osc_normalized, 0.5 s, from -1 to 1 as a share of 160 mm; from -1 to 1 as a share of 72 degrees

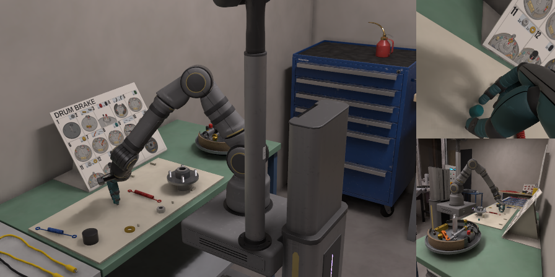R 465 165 882, -1 1 -100, 90 -44 -1, 13, tips 13 21 104, 13 57 106, 5 36 63. Base. Camera -655 1144 1689, 55 -74 -38, -81 -59 -3

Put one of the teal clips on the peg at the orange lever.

[0.004, -0.007, -0.003, 0.000, 0.000, 0.000, 0.68, 0.000, 0.000, 0.000, -0.004, 0.005, -0.007, 0.000, 0.000, 0.000, 0.000, 0.000, 0.000]
